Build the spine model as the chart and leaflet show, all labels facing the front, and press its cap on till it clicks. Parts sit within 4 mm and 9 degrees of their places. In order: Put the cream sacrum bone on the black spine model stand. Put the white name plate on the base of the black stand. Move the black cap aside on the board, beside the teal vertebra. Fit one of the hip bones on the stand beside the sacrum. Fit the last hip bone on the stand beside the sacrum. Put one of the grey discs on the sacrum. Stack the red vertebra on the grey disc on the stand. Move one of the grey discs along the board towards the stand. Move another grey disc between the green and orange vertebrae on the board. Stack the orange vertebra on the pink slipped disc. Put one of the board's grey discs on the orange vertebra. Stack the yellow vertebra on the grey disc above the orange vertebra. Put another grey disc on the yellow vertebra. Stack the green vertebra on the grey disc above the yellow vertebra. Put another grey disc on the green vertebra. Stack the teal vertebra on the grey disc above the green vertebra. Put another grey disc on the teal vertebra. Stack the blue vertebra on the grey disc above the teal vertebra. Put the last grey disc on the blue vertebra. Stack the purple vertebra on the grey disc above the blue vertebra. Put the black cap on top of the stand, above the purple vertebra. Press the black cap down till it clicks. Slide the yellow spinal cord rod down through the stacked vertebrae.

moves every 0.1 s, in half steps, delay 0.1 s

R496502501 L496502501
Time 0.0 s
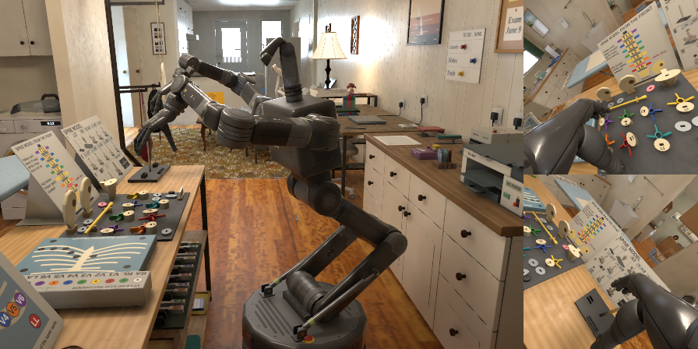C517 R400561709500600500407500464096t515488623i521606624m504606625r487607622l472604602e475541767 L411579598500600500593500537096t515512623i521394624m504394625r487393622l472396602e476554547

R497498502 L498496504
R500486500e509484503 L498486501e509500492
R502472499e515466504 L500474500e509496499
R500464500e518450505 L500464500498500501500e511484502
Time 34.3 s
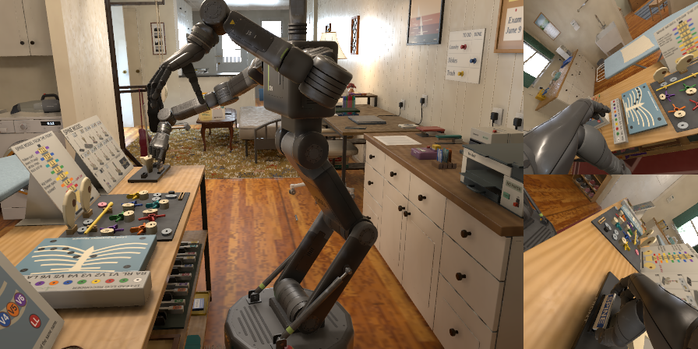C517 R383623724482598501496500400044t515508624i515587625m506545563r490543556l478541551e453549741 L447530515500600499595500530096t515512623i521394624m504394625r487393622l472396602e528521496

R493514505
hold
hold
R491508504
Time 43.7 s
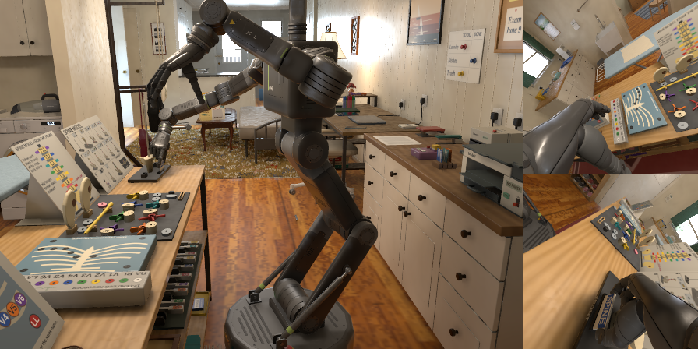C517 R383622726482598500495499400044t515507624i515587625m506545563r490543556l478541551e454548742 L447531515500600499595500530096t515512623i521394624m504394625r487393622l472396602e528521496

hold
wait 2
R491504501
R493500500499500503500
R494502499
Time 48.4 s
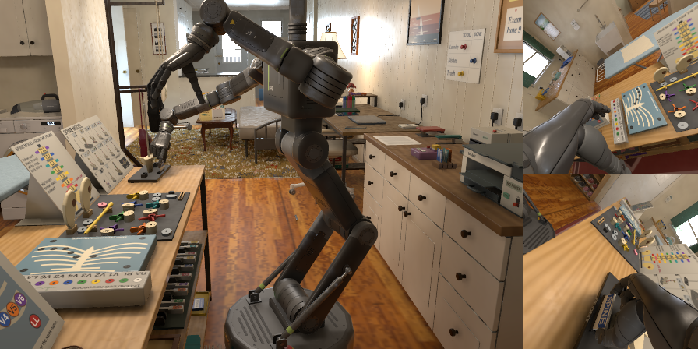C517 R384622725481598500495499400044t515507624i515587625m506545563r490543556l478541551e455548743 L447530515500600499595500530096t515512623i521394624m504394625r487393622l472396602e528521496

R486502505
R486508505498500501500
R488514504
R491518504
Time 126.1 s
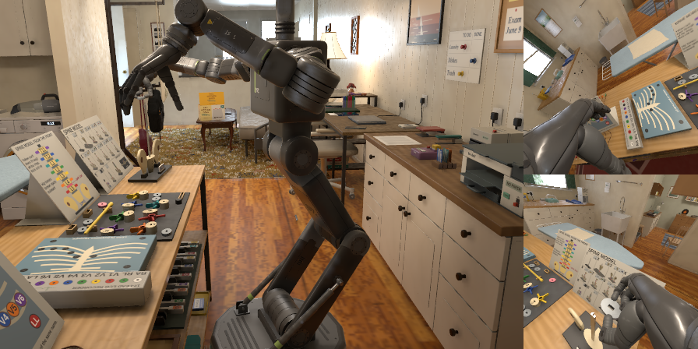C517 R366551731514588455404501471016t517525607i517567608m507545565r490542557l478541552e445523732 L436532495501600498595500531096t515512623i521394624m504394625r487393622l472396602e518521476

hold
hold
hold
R488500504
R490500502
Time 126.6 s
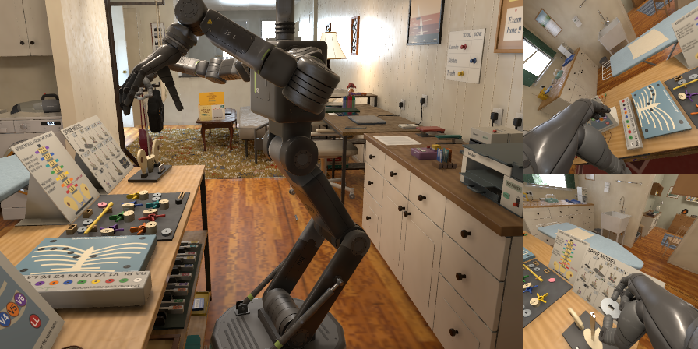C517 R366551731514588456404501471015t517525607i518567608m506544566r490542559l479540554e445523732 L436532495501600498595500531096t515512623i521394624m504394625r487393622l472396602e518521476

R490500502
hold
hold
hold
R496504501
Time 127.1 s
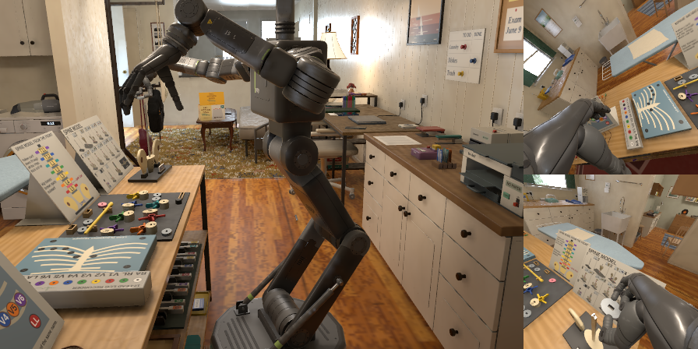C517 R366550730514589456404500471015t517525607i518567608m506544566r490542559l479540554e446523732 L436532495501600498595500531096t515512623i521394624m504394625r487393622l472396602e518521476

R502506492
R512508482
R516508474497502499500
R510506479m500500501
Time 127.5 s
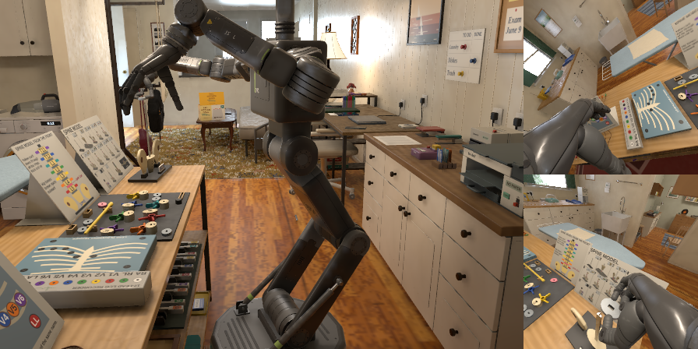C517 R369552727514588455404500472015t517525607i518567608m506544566r490542559l479540554e454519737 L436532495501600498595500531096t515512623i521394624m504394625r487393622l472396602e518521476

R498504490t500502499i500495498
R489508498t500501499i500496498
R488516501
R487528502
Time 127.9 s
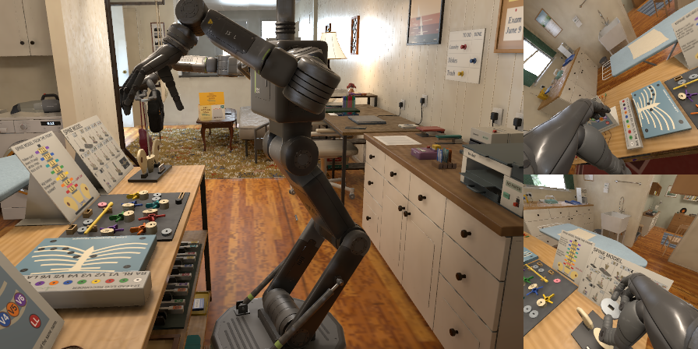C517 R371554725513588454404501473015t517525607i517566608m506544567r490542559l479540554e456518738 L436532495501600498595500531096t515512623i521394624m504394625r487393622l472396602e517521476

R488544501
R488572501
R490598500
R490614500t500502499
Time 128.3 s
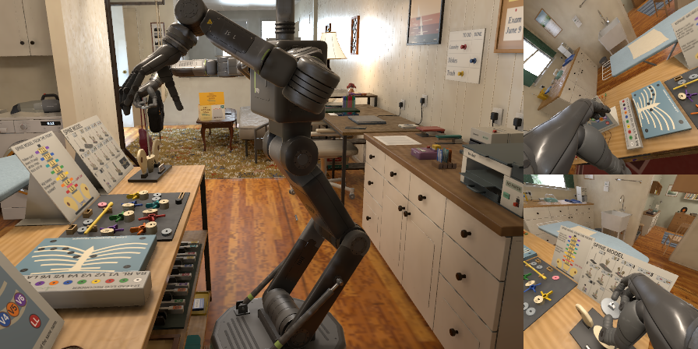C517 R371566725514588454404500473016t517525606i517567608m506544567r490542559l479540554e455520738 L436532495501600498595500531096t515512623i521394624m504394625r487393622l472396602e518521476

R491620501i501495498m500500499
R491624504t500503499i501494498m500501498r500501498l500501499
R491624504t500503499i501493498l500501498e499516498
R492622503t500504499m500501498
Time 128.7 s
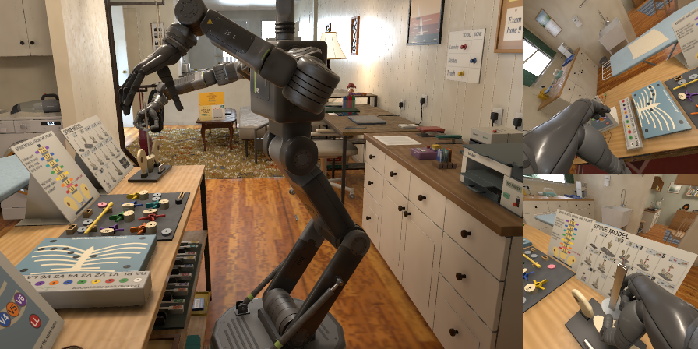C517 R371591724514588454404501472015t518526606i517567608m506544565r490542558l479541553e451529734 L436532495501600498595500531096t515512623i521394624m504394625r487393622l472396602e518522476

R493614505i501493497m500500498r500501498
R493596505t499504498m500500498l500501499
R493570505t499504498e520526501
R493544505e527512511
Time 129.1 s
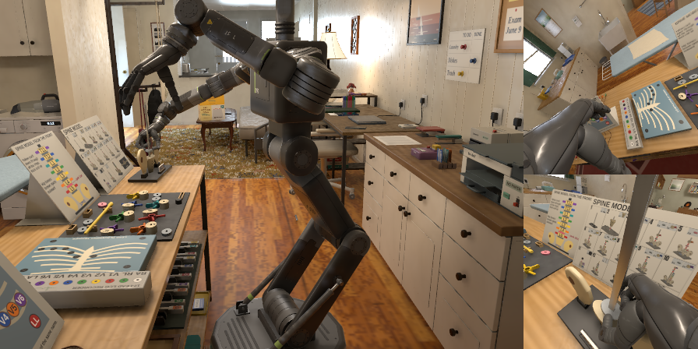C517 R371613724514588454404501472015t518526607i517566608m506545563r490543556l478542551e446541728 L436532495501600498595500531096t515512623i521394624m504394625r487393622l472396602e517522476

R493522507e530496518
R492512506
R492512506
hold
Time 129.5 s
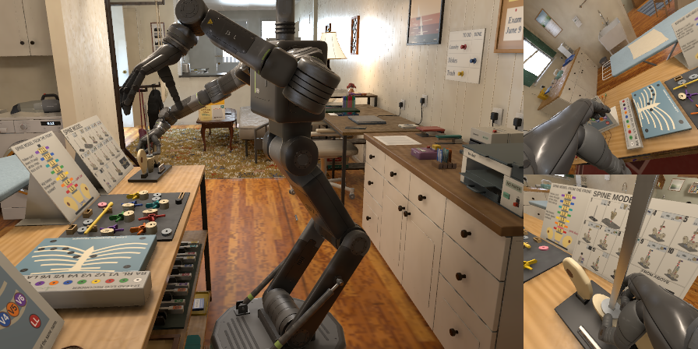C517 R371615725513588454404500472015t518526606i517567608m506545563r490543556l478542551e445543726 L437532494501600498595500531096t515512623i521394624m504394625r487393622l472396602e518521476

hold
Rt499502499i501496498
R492510506t500500501i500499500
Rt500499500i500501500
Rt500498500i500502500
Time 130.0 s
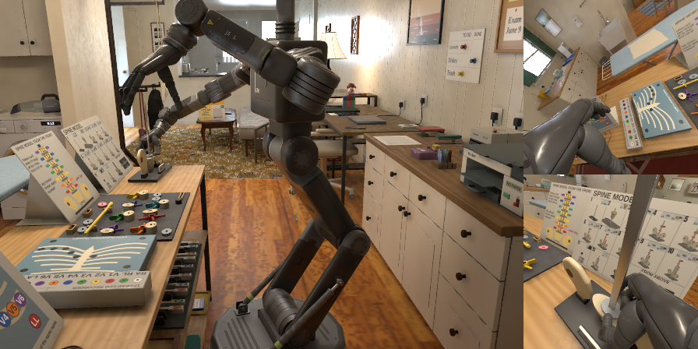C517 R371615725514588454404500472015t519526607i517567608m506545563r490543556l478542551e445543726 L436532495501600498595500531096t515512623i521394624m504394625r487393622l472396602e517522476

Rt499497500i499502500
Rt499496501i499503500
Rt498494500i499507500m500499504r500498503l501498502
Ri499506500m500499506r500499503l500499503
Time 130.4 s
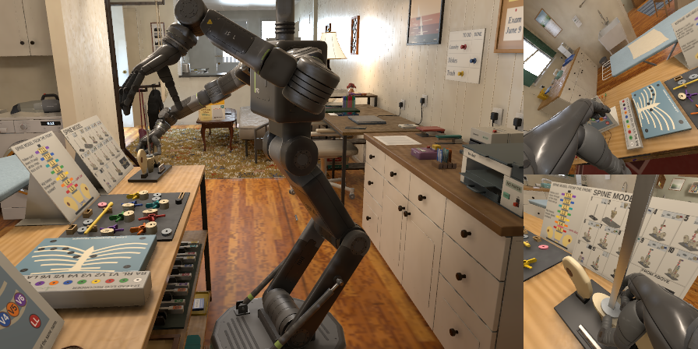C517 R371615725514588454404501472021t518522607i517570608m506545563r490543556l478542551e445543726 L436532495501600498595500531096t515512623i521394624m504394625r487393622l472396602e517521476

Rm500500507r500498507l501498506
Rm500500506r500500504l500499504
R491504504m500500505r500499503
R492502506m500499504r500500502l500500502e539480531
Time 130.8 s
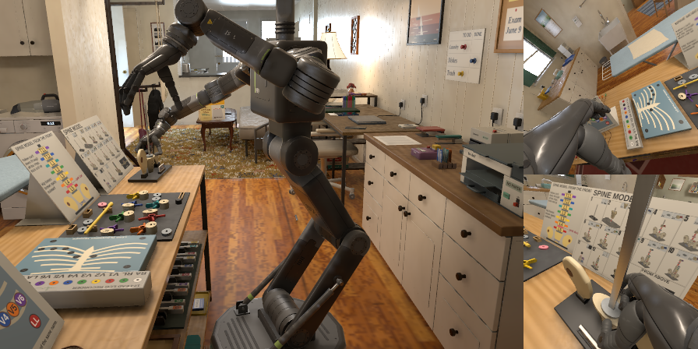C517 R371615725514588454404500472027t517518606i516575608m506544571r490541562l478540556e445543726 L436532495501600498595500531096t515512623i521394624m504394625r487393622l472396602e517521476

R492496506e541476535
R491486504m500500501r500500502e541466538
R491480504r500500502l500500501e542460539
R492484506l500500501
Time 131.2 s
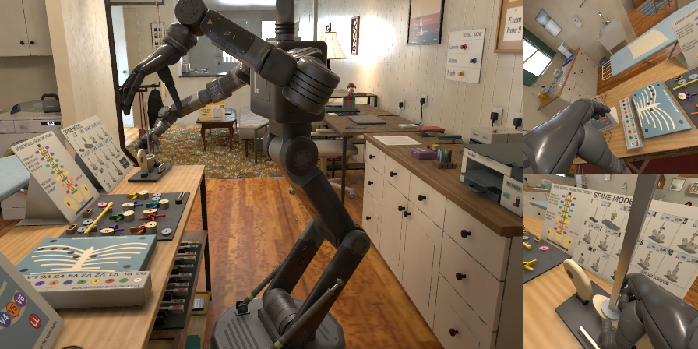C517 R371612725514588455404500472026t517518606i516575608m506543574r490541564l478540558e447542728 L436531495501600498595500531096t515512623i521394624m504394625r487393622l472396602e517521476

R492494506r500499501
R491500504r500499501
Rl501499501
R492506506
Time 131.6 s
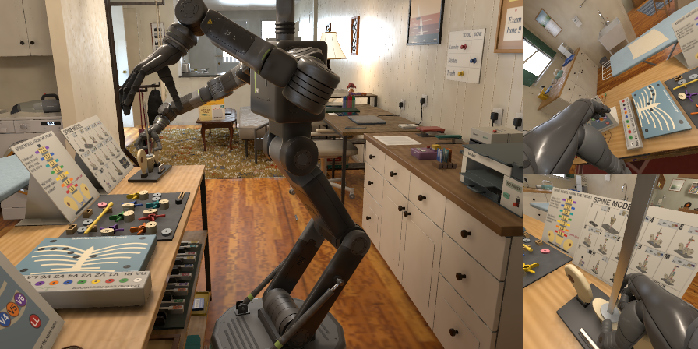C517 R371610724514588454404500472027t517518606i516575608m506543574r490540566l478540559e448541729 L436532495501600498595500531096t515512623i521394624m504394625r487393622l472396602e517522476

hold
Rt500500501i500501502m500500501
Rt500496508i500507510m499501512
Rt501486516i501518516m498513534
Rt498476515i505525513m499544547
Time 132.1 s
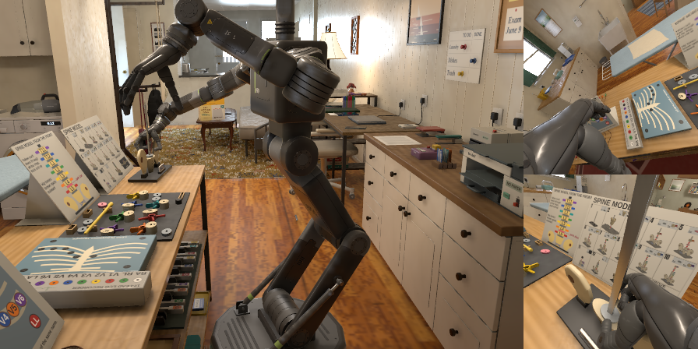C517 R371610725514588454404500472036t517514615i516584619m505544588r490540566l479539560e448541729 L436532495501600498595500531096t515512623i521394624m504394625r487393622l472396602e517522476

Rt499475509i507521506m501558538
Rt501482502m502549518
Rt499492499i504504500m502526502
Rm500510499
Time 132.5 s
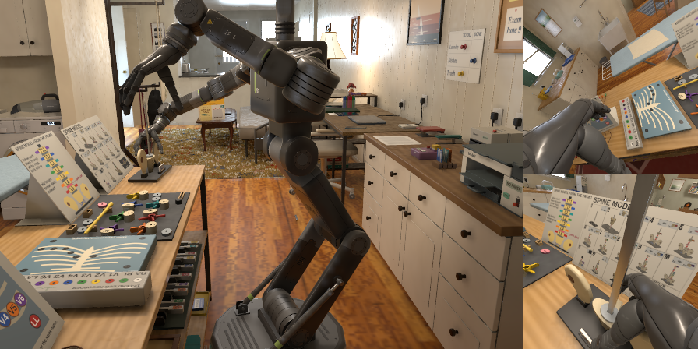C517 R371610725514588454404500472096t517489623i523605624m506601626r490540566l479539560e448541729 L436532495501600498595500531096t515512623i521394624m504394625r487393622l472396602e517522476

hold
R491502504
R491494504
R492478506
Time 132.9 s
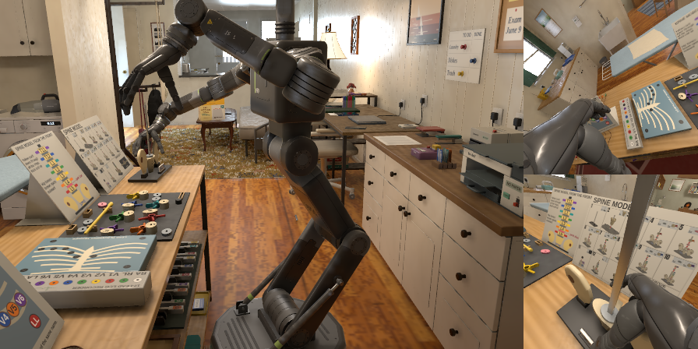C517 R371609725514588454404500472096t515488623i524605625m506607625r490540566l479539560e448540730 L436532495501600498595500531096t515512623i521394624m504394625r487393622l472396602e517522476

R492462506
R491452504
R491450501
R490442502t500511502i500494501m500494500
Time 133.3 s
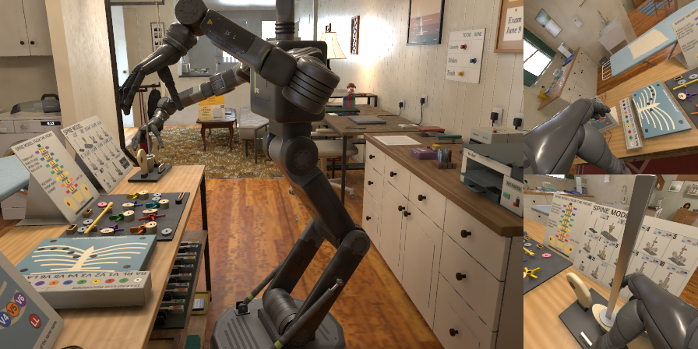C517 R371600725513588455404500472096t515488623i524605625m506607625r490540566l479539560e451534733 L436532495501600498595500531096t515512623i521394624m504394625r487393622l472396602e517522476

R490432502t500517502i500488501m500489500
R487412506t500516501i500489500m500488500
R485390513t500511500m500488500
R484374516t500503500i500494499m500488500
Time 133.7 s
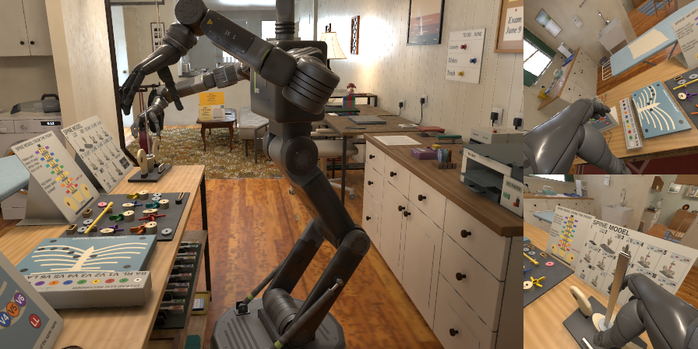C517 R370579726513588454404500473073t515506625i524592626m506594625r490540566l479539560e454525737 L436532495501600498595500531096t515512623i521394624m504394625r487393622l472396602e517522476

R484370519t500504500i500499500m500499500
R481376508t500509500i500497500m500499500r500500499l500500499
R480388489t500502500i500496500m501497500r499500500l500501500
R481416455
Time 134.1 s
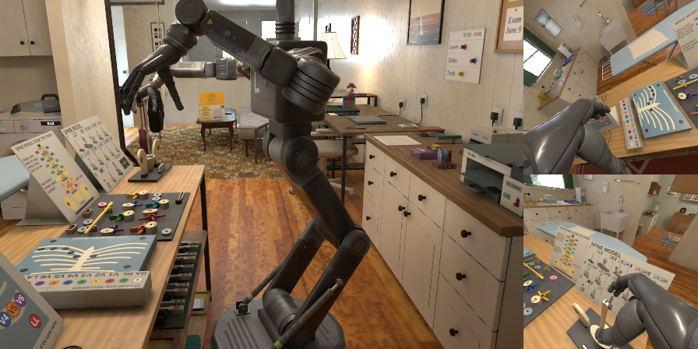C517 R370552726513588453404500473062t515512625i524588625m506589625r490540566l479539559e454521737 L436532495501600498595500531096t515512623i521394624m504394625r487393622l472396602e517522476

R480444419503496501500t500498500i500499500m501500500
R484476389504494499500t500504500i500499500m499500500r500500499l500500499
R489504376t500499500i500499500m500499500r501500500l500499500
R496526371503496501500t500502500i500498500m500496500
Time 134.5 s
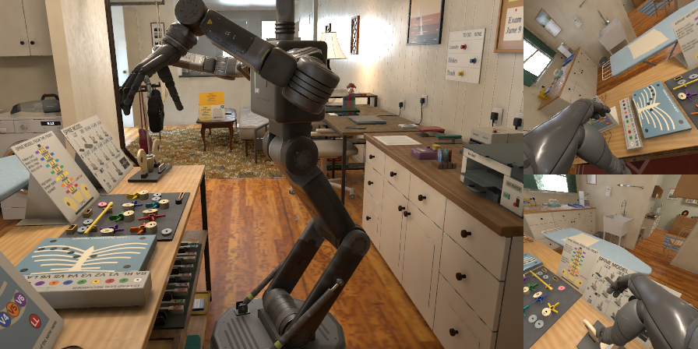C517 R369545704514588454404500471060t515512625i524586625m506587625r490540566l478539559e454520737 L436532495501600498595499531096t515512623i521394624m504394625r487393622l472396602e517522476

R504542373503496501500t500497500i500499500m500498500
R509552377503496501500
R516560379501496502500
R522568385501496502500
